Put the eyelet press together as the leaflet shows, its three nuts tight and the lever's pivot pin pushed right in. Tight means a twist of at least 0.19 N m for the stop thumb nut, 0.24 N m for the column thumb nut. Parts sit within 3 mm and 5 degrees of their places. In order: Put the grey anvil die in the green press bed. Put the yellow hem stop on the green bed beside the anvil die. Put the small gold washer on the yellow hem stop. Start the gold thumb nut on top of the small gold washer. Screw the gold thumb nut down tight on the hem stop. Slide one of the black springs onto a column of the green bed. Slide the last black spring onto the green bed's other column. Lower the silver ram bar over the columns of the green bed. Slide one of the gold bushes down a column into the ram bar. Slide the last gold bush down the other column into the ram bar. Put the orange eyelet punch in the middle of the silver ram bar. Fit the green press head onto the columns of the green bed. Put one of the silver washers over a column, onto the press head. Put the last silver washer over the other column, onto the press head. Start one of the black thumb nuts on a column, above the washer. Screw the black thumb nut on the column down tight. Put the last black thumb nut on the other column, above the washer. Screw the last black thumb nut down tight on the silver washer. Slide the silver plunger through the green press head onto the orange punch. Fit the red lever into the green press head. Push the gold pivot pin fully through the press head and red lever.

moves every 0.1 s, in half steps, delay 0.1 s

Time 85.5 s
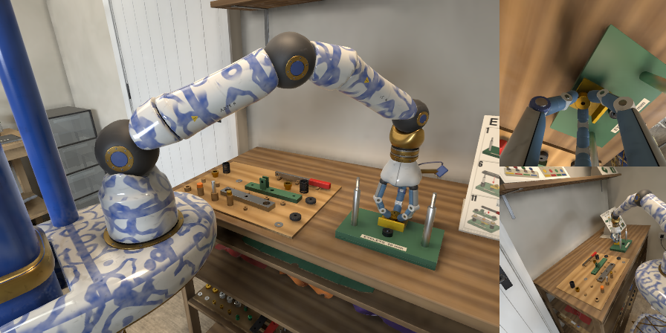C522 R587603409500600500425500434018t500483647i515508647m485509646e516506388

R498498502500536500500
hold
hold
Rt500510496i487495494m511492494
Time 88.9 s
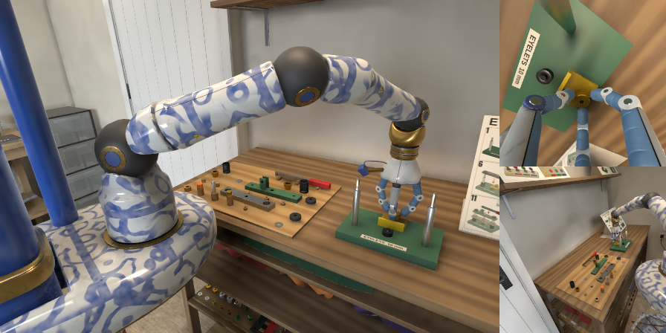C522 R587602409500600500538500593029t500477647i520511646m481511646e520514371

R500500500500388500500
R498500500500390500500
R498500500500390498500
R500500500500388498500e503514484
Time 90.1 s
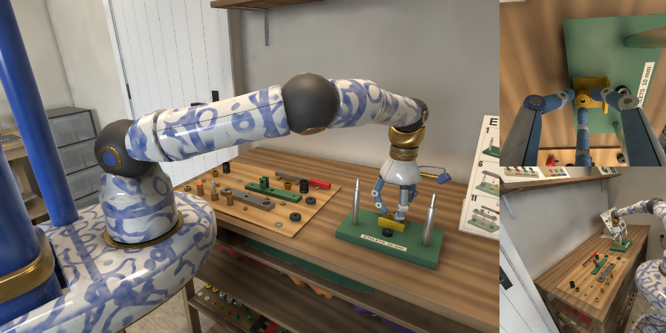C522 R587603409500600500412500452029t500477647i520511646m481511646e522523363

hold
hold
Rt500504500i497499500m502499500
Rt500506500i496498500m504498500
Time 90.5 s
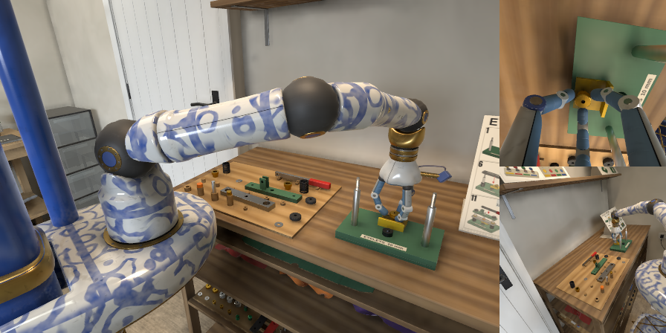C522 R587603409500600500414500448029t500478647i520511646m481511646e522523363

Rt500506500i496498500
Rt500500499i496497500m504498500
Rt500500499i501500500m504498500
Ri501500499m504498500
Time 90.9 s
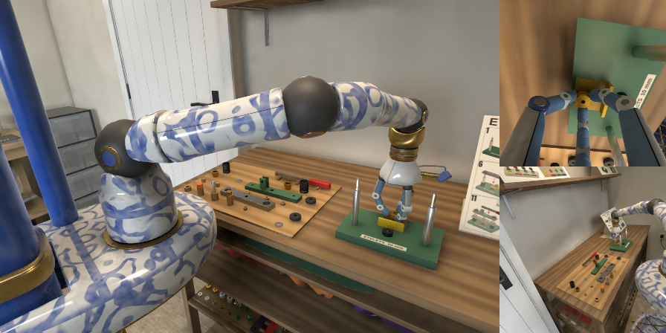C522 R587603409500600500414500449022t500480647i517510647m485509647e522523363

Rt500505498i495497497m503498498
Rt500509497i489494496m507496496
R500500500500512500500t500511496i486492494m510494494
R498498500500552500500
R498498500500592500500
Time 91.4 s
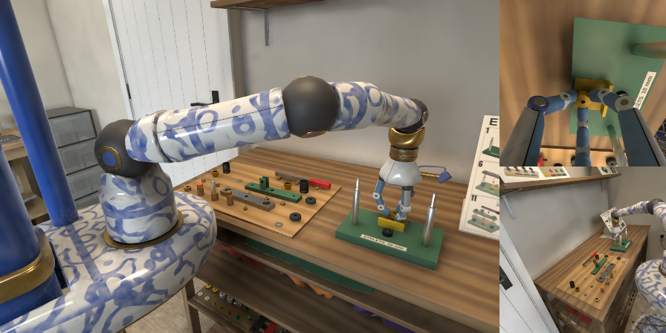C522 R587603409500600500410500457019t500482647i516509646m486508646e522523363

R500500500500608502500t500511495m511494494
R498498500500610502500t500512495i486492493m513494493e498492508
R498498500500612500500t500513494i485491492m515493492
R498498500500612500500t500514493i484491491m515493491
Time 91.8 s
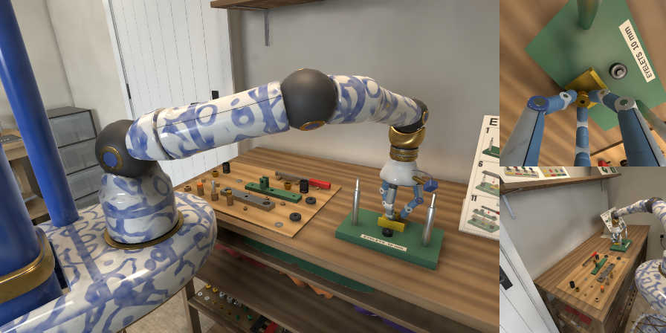C522 R587603409500600500411500545019t500482647i515509646m486507646e521520366

R498498500500612502500m516493491
R498498500502612502500e498490508
R496498499500610502500
R496498499500610502500
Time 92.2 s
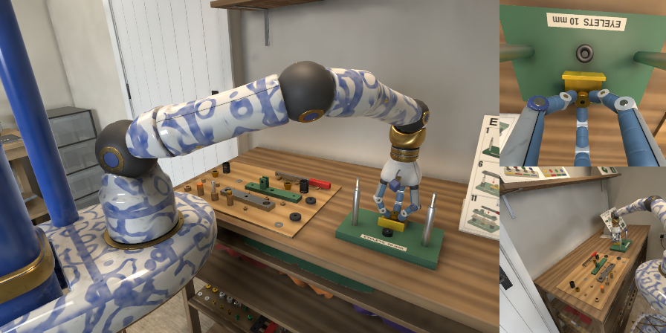C522 R587603409500600500465500594018t500482646i515509646m485507646e521518368

R496498501500612500500t500513494i486489492e498486510
R496498501500612500500
R496498501502612502500
R496498501502612502500
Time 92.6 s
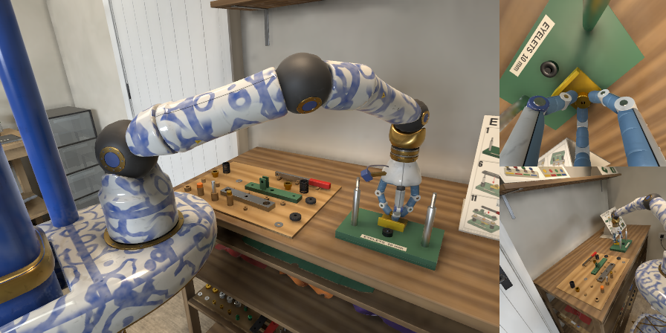C522 R587603409500600500547500588018t500482646i515509646m485508646e520515370

R496498501500612502500
R495498503500610500500e499488512
R497498503500610500500
R498498502502612500500
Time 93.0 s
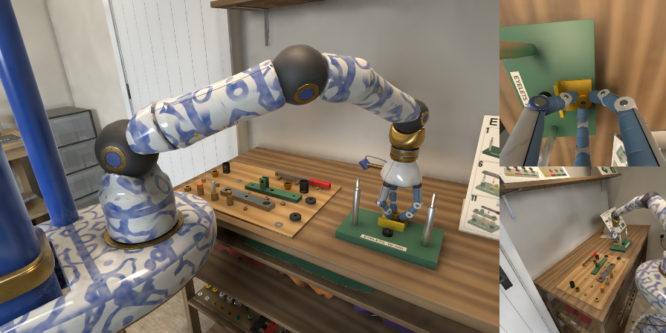C522 R587603409500600500597500523018t500483646i515510647m486509646e519512373

R497498503502612500500
R497498503500610502500
R497498503500610502500
R498498502500612500500e496490518
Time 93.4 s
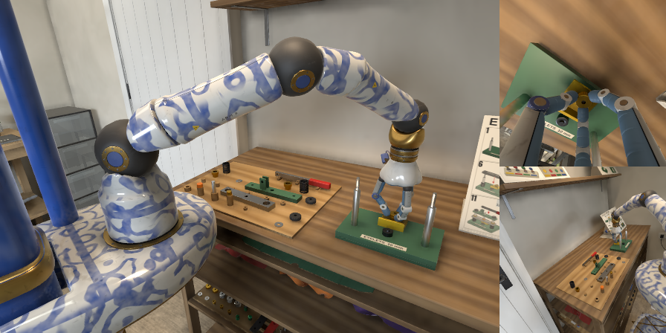C522 R587603409500600500575500434018t500483646i516510647m486509646e518508379

R498498502500612500500
R500498502500610500500
R500498502500610500500
R500498500500612500500
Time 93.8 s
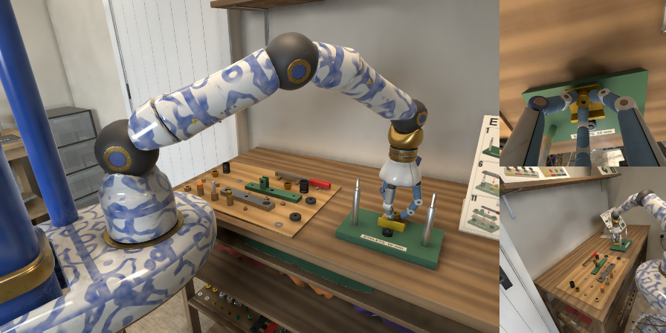C522 R587603409501600500500500400018t500483646i516509647m487508646e517506384

R500498500502612502500i483490490e496496520
R500498500500612502500
R498500500500612500500
R498498500500600500500
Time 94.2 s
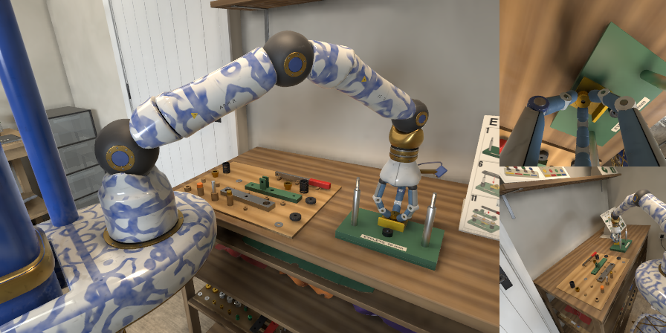C522 R587603409500600500424500435018t500482646i516509646m487507646e516505389

R498498500500558500500
hold
R498498498500502500500
Rt500511495i485491492m514495493
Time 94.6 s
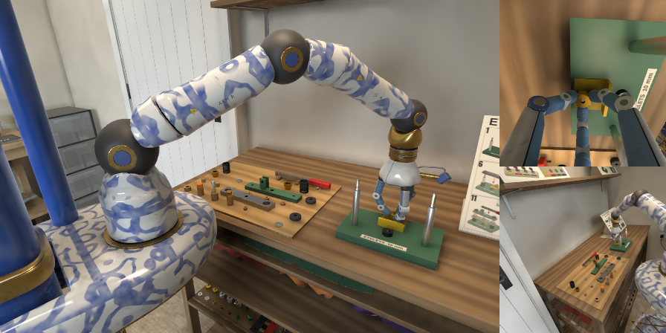C522 R587603409501600500410501456018t500482646i516509646m487507646e515505391

Rt500509496i489493494m511496494
Rt500503499i497498499m503499499
Rt500499500i501500500m499500500
Rt500499500i501501500m499501500
Rt500499500i502501500m499501500
Rt500499499m499501499
Rt500498499m499501499
Ri501501500m499501500
hold
Rm498501501e499502512
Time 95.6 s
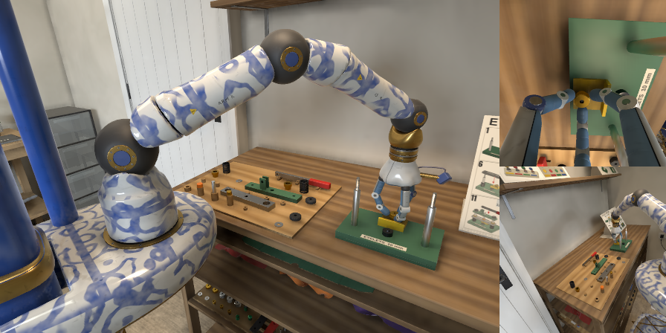C522 R587603409500600500410500456026t500478646i519511647m483509646e515505391

R500498502500490500500m498502501
R500496502500448500500
R500494498500408500500
R500494500500392500500
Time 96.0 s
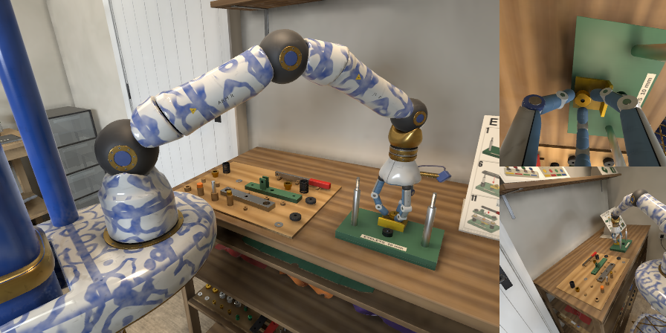C522 R586603409500600500419500442028t500477646i519511647m482510647e515505392

R500498500500390498500
R500500500500390498500
R500500500500390500500
R500500500500390500500e506508471
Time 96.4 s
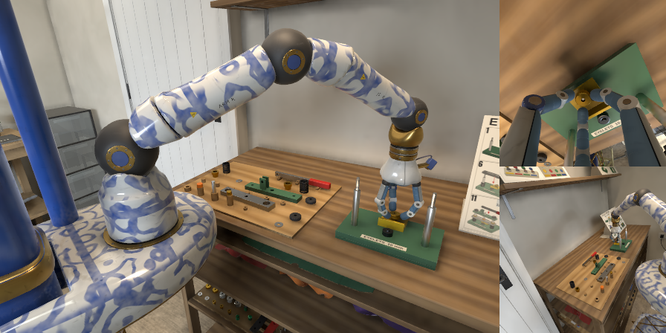C522 R586602409501600500489500401028t500477646i519511647m481511647e516505387

R500498500500388500500
R500498498500388498500
R500500500500390498500
R500500500500390500500
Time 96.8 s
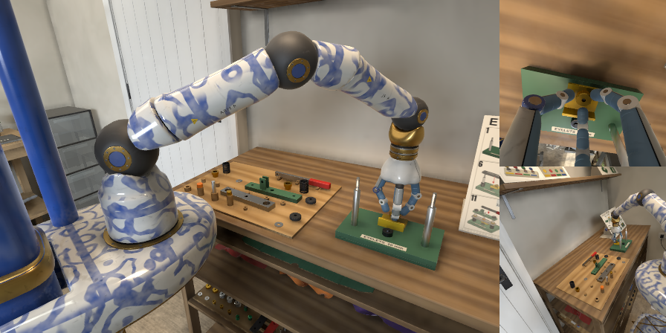C522 R587602409501600500574500433028t500477646i519511647m481511647e517506381

R500500500500390500500
R500500498500390500500e506514473
R500500500500390500500
R500500500500390500500
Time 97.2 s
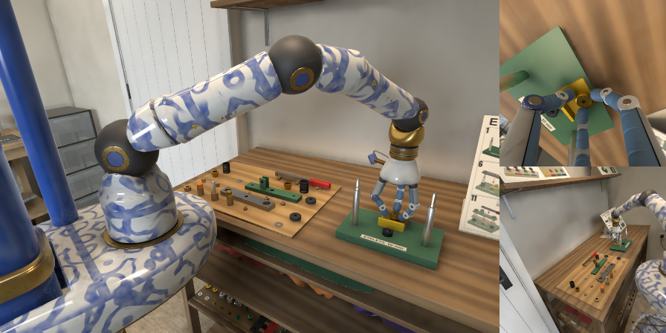C522 R587602409500600500599500511028t500477646i519511647m481511647e518509376

R500500500500388500500
R500500500500388500500
R500500500500390500500e504516480
R500498500500390498500
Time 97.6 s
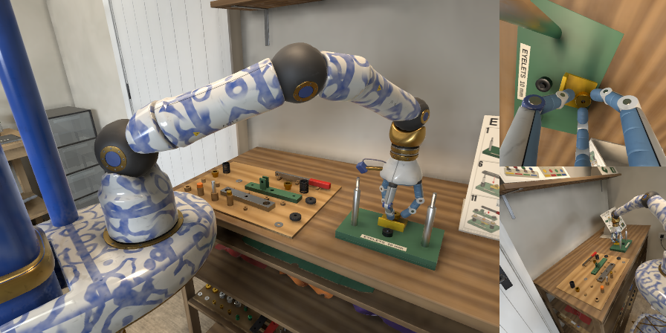C522 R587602409499600500557500582028t500477646i519511647m481511647e519512372

R500500498500390498500
R500500500500390500500
R500500500500390500500
R500500500500388498500e504518482
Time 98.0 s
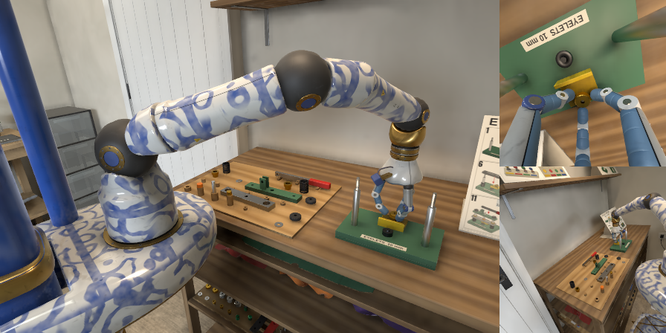C522 R587602409500600500477500597028t500477646i519511647m481511647e520515369

R500500500500388498500
R500500500500390500500
R500500502500390500500
R500500500500390498500
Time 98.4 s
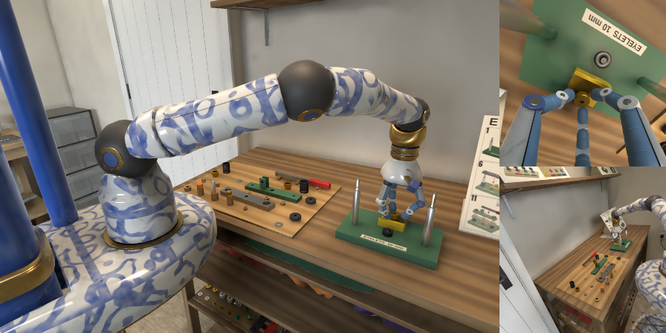C522 R587602409499600500417499556028t500477646i519511647m481511647e521518367

R500500498500390498500e504520482
R500502500500388498500
R502506500500400498500
R500504500500442500500
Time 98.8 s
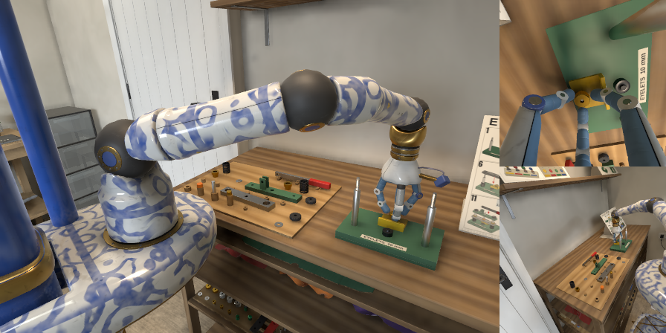C522 R587603409500600500406500466028t500477646i519511647m481511647e521522364

R500500500500480500500
Re501506496
hold
hold
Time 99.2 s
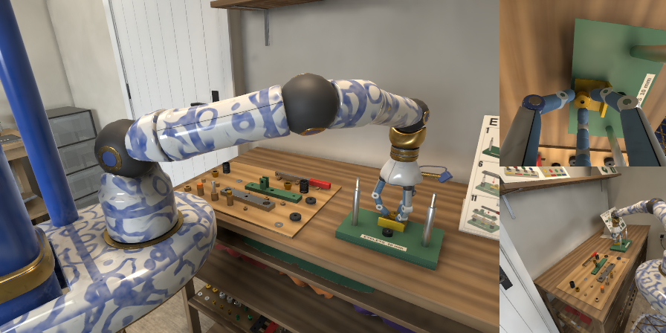C522 R587603409500600500413500450028t500477646i519511647m481511647e522523364

Rt500502501i497498500m503498500
Rt500504501i495497500m505497500
Rt500505500
Rt500506500i495497500m501499500
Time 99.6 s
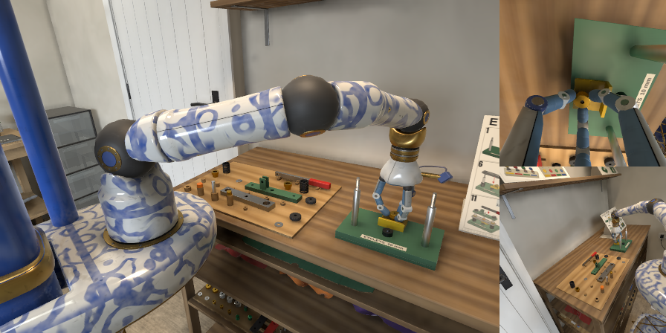C522 R587603409500600500413500450023t500480647i516510647m484510647e522523364

Rt500504498i496497498m505497498
Rt500508496i490494494m511494494
R498500500500512500500t500510495i488493493m514492493
R500500500500552500500
R500500498500592500500m512493494
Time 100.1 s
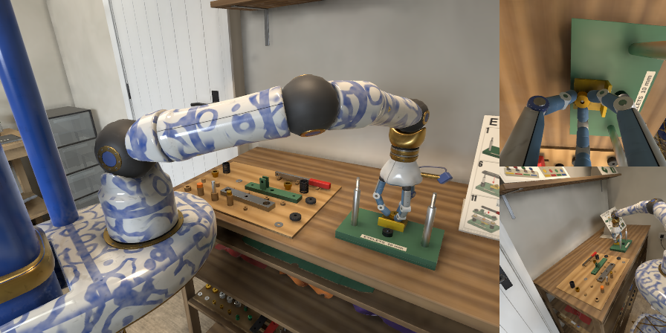C522 R587603409500600500409500458019t500482647i515508647m485509647e522523364

R500498498500608500500t500510495i487493493m512492493e500488508
R500498498500610502500t500511495i485493492m514491492
R500498500500612502500t500513494i484492491m516490491
R498498500500612502500i483491490m517490490e498488510
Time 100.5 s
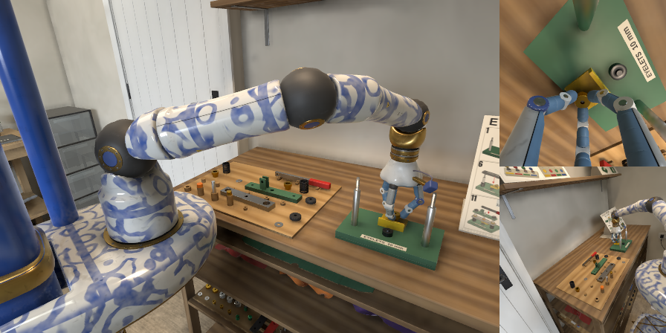C522 R587603409500600500407500537019t500482646i514509647m485509647e521520365

R498498498500610500500
R498498498500610500500
R498498500500612502500e499490512
R500498500500612502500
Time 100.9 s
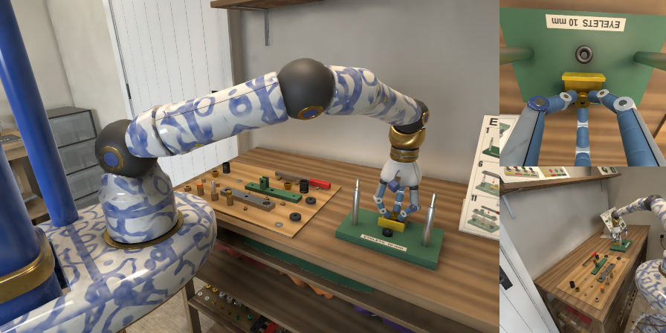C522 R587603409500600500466500594019t500482646i514509646m485509647e521517368

R498498500500612502500
R498498500500612502500
R498498500500610500500e498488510
R498498500500610500500
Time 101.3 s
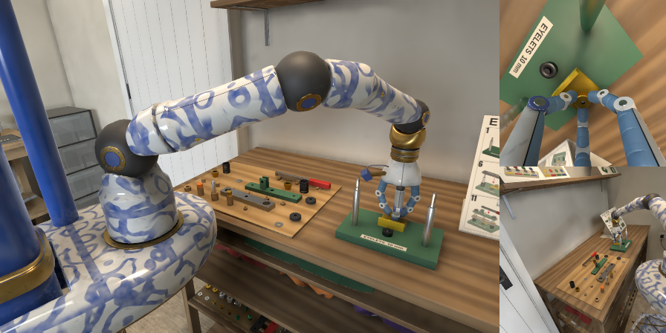C522 R587603409500600500558500582018t500483646i514509646m485509647e520513371

R498498500500612502500
R498498500500612502500
R498498500500610500500
R498498500500610500500
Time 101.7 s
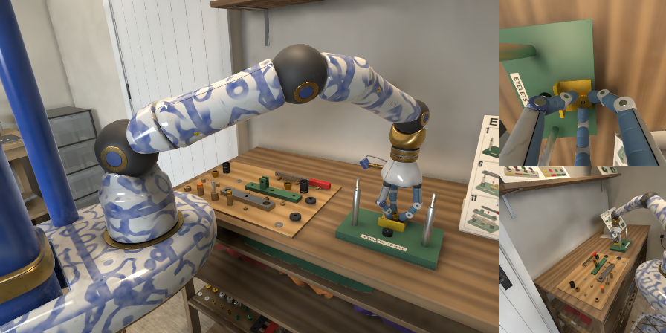C522 R587603409500600500599500511018t500483646i515509646m486509646e519510376

R498498500500612500500e497490514
R500498500500612500500
R500498500502610500500
R500498500500610500500
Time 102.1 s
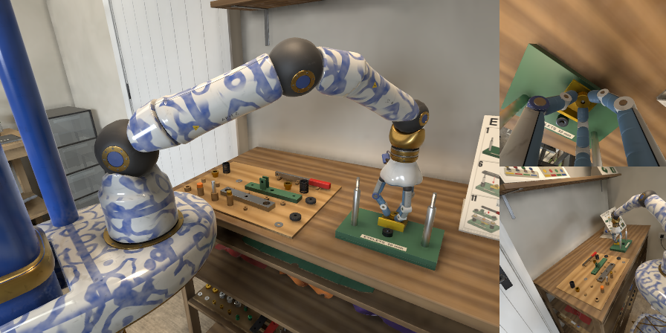C522 R587603409500600500580500441018t500483646i515509646m486509646e518509378

R498498500500610500500
R500498500500612500500
R500498500500612502500e496496520
R500498500500610502500
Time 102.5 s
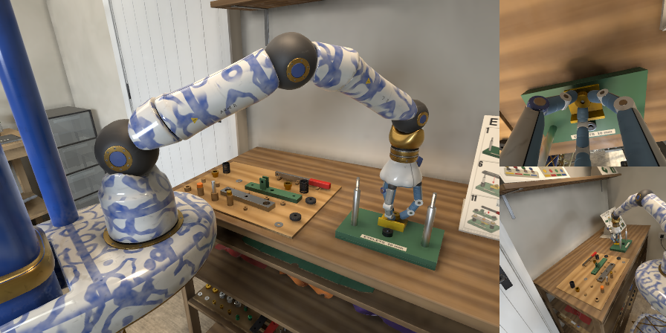C522 R587603409500600500509500400018t500482646i515509646m486508646e517506384

R500498500500610500500
R500498500500612500500m517492491
R500498500500612500500
R500498500498600500500
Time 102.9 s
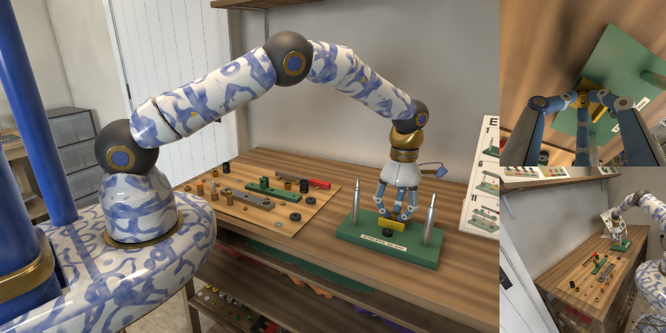C522 R587603409500600500431500428018t500482646i515509646m486509646e516506389

R500498500498558500500
R498498500500518500500
Rt500510496i484493492m514492493
Rt500508496i487495493m511494494
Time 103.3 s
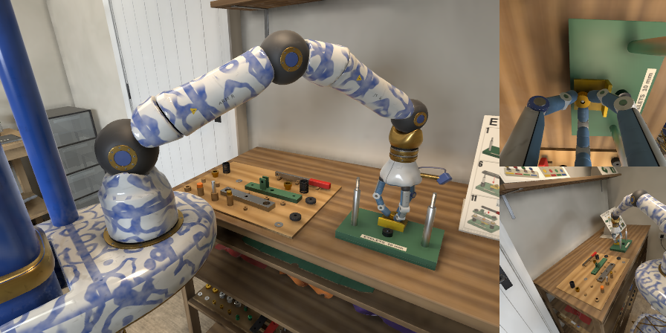C522 R587603409501600500410500457019t500482647i515508646m486509646e515505392

Rt500506497i490496495m508495496
Rt500502499i497499499m503499499
Rt500500499i501500500m500501500
Rt500499500m499501500
Rt500499500i501501500m499501500
Rt500498500i502501500m498501500
Rt500498500i502502500m498502500
hold
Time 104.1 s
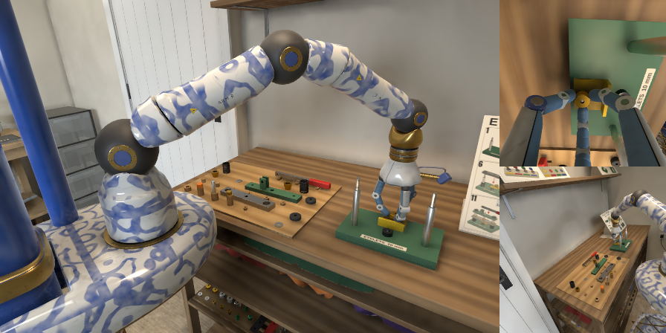C522 R587603409500600500410500457026t500478647i518510647m483510647e515505392

Rm498501500
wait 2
Re500504510
R500498500500490500500
R500496500500448500500
